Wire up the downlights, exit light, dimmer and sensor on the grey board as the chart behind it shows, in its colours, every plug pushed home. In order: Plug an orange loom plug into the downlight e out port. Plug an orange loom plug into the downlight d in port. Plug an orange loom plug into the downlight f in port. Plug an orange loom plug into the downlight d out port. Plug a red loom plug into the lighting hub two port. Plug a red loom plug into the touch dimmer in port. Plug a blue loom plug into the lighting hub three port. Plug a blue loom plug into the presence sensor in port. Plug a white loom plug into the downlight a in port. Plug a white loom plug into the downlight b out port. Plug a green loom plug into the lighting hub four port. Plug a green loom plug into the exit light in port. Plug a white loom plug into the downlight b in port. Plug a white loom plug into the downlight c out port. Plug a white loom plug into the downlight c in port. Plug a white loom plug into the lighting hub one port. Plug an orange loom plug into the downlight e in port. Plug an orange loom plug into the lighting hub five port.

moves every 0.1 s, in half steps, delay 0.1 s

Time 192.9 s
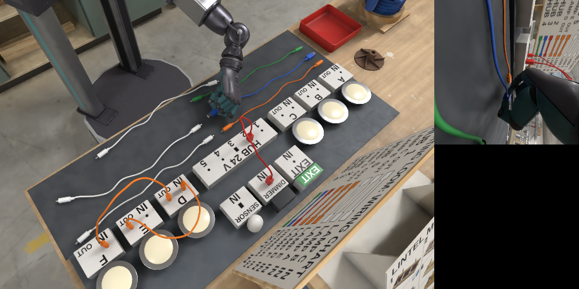C561 R498685381434562458553500415000t518535604i519560603m507532570r493529565l483529562e496641437

R477444488516500482500
R459452479519500477500
R444466472521500475500
R435480464523502475500
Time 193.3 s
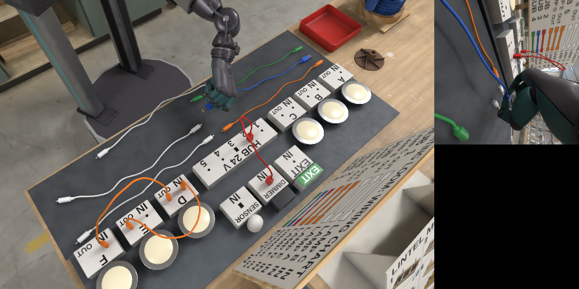C561 R493675379443575467554503416000t518535604i519560603m507532570r493529565l483529562e487627433

R433486457524502473500
R434490451524500473500
R437490450522500473500
R446488461522500473500
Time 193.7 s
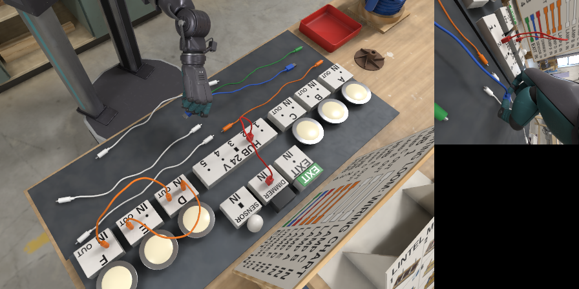C561 R480672371459589482554508416000t518535604i519560603m507532570r493529565l483529562e468618421

R460488477524502473500
R491488499524502473500
R521486518523500475500
R547486527524500473500
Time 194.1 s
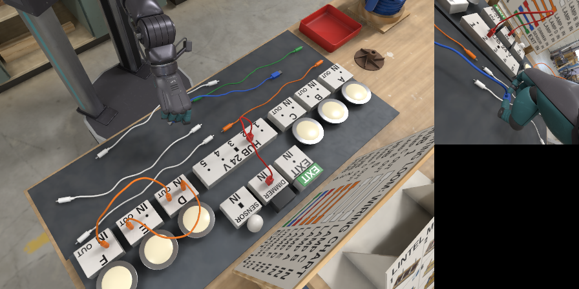C561 R472670367478598498555511418000t518535604i519560603m507532570r493529565l483529562e454613410

R562486523524500473500
R567488502524500473500
R568492479524502473500
R565494461525502471500
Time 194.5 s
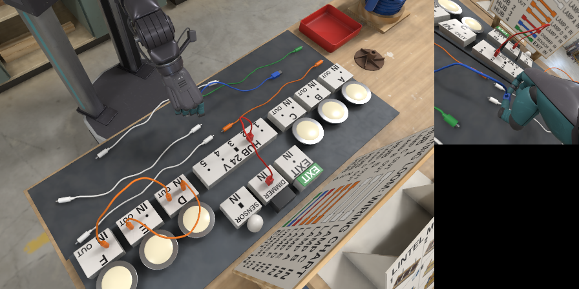C561 R484667371498599515558514420000t518535604i519560603m507532570r493529565l483529562e455610406

R565492449525500471500
R564492444525500471500
R565496442524500473500
R563502445524502473500
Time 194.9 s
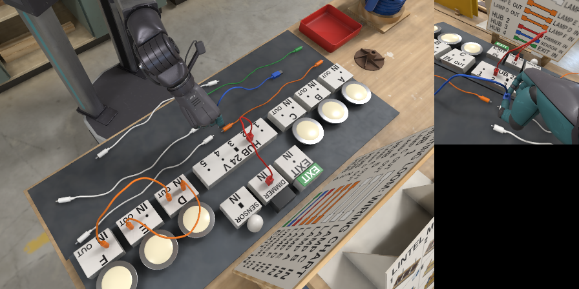C561 R499665362518593533561516422000t518535604i519560603m507532570r493529565l483529562e460612387

R559510448522502473500
R550522456518502479500
R539536465514502483500
R523534479508504488500
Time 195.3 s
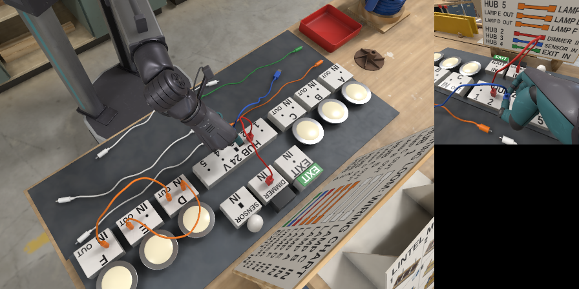C561 R510665352533583545563516424000t518535604i519560603m507532570r493529565l483529562e464618370

R510526488503504492500
R503516495
hold
hold
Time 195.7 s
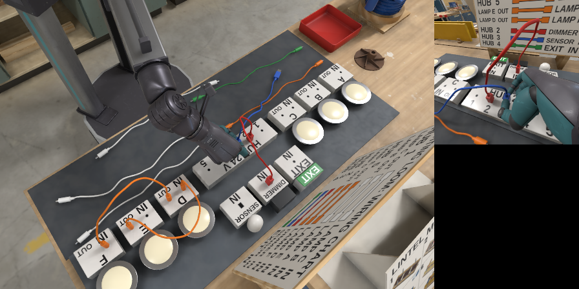C561 R514672348540578549563515424000t518535604i519560603m507532570r493529565l483529562e464625366

hold
hold
hold
R503500499
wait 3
R503506499501500498500
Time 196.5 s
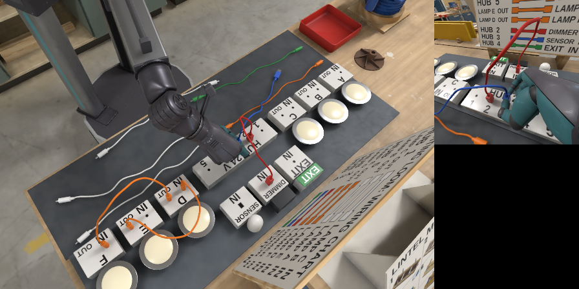C561 R514672348540578548563515424000t518535604i519560603m507532570r493529565l483529562e465625366

R501512498502500497500
R500512500500502496500
R500510500
R502506501501500498500
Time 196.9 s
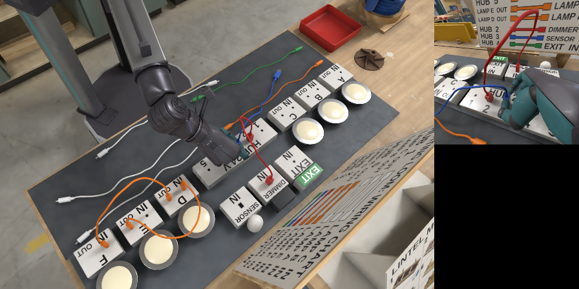C561 R514674348542577549563514424000t518535604i519560603m507532570r493529565l483529562e464628366

R503506499
R502506501
R500506500
R501508498
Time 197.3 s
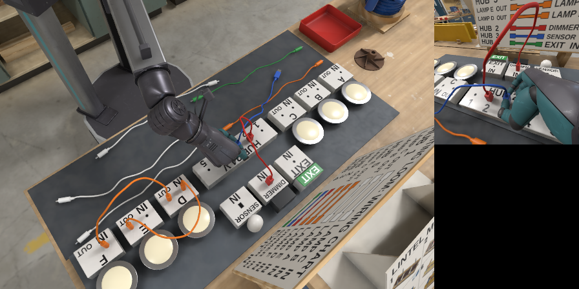C561 R514675348543576549563514424000t518535604i519560603m507532570r493529565l483529562e464629365

R503508499
hold
R502506501
hold
